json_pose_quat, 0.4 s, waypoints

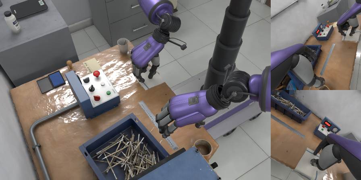R 571 -42 26, 0 1 -100, 100 -6 0, 9, tips 26 57 217, 29 108 219, 10 76 130, -17 70 116, -38 69 104. L 631 360 157, 0 0 -100, -82 57 0, 112, tips 26 -13 218, 37 -151 219, 7 -151 219, -22 -152 213, -48 -156 191. Camera 1043 774 1129, -27 -55 -79, -87 50 -5
{"right": {"position": [0.571, -0.042, 0.026], "rotation": [0.002, -0.729, -0.685, -0.003], "gripper": 0.009, "thumb": [0.026, 0.057, 0.217], "index": [0.029, 0.108, 0.219], "middle": [0.010, 0.076, 0.130], "ring": [-0.017, 0.070, 0.116], "little": [-0.038, 0.069, 0.104]}, "left": {"position": [0.631, 0.360, 0.157], "rotation": [0.001, 0.464, -0.886, 0.001], "gripper": 0.112, "thumb": [0.026, -0.013, 0.218], "index": [0.037, -0.151, 0.219], "middle": [0.007, -0.151, 0.219], "ring": [-0.022, -0.152, 0.213], "little": [-0.048, -0.156, 0.191]}}

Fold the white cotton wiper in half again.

{"right": {"position": [0.540, -0.041, 0.024], "rotation": [-0.002, -0.799, -0.601, 0.000], "gripper": 0.013, "thumb": [0.026, 0.055, 0.218], "index": [0.025, 0.110, 0.220], "middle": [0.011, 0.076, 0.130], "little": [-0.037, 0.068, 0.104]}, "left": {"position": [0.632, 0.360, 0.157], "ring": [-0.022, -0.153, 0.213]}}
